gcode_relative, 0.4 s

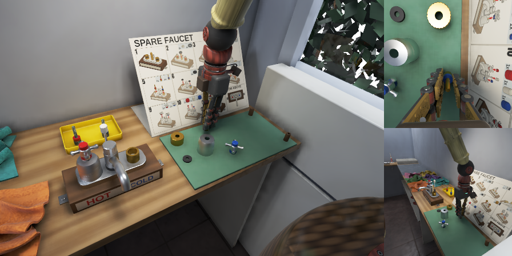R 633 55 904, 0 -1 -100, 93 36 0, 18. Camera 57 256 1350, 76 -20 -62, -19 -98 9

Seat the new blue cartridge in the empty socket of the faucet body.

G91 G1 X-20.4 Y28.6 Z42.2 A0.0 B0.0 C0.0 S12.2
